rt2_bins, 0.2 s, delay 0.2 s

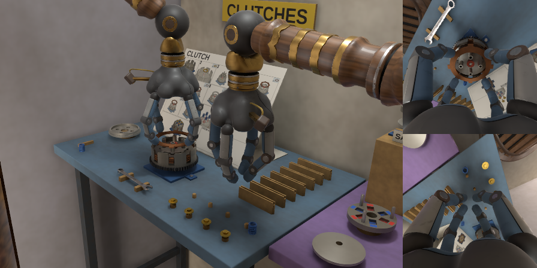R 534 -38 933, 0 0 -100, 2 100 0, 24, tips 0 -22 179, 22 0 179, 0 22 178, -22 0 179. L 652 210 928, 0 0 -100, 27 96 0, 97, tips 0 58 178, 59 1 179, 0 -59 179, -61 0 179. Base. Camera -146 -354 1307, 80 48 -36, 52 -86 1

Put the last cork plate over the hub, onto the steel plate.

0 128 128 128 128 128 128 224 128 128 128 128 128 128 128 128 128 128 128 128 128 128 121 128 128 128 147 128 128 128 128 128 128 128 128 128 128 128 128 128 128 128
